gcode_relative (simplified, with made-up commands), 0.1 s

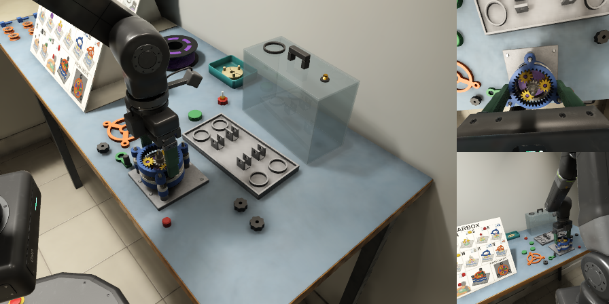R 436 1 71, 0 0 -100, 35 -94 0, 87. Base. Camera 407 -542 567, 22 70 -68, 95 -31 -1

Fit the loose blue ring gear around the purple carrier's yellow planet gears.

G91 G1 X0.0 Y-0.1 Z-2.9 A0.0 B0.0 C0.0 S77.1
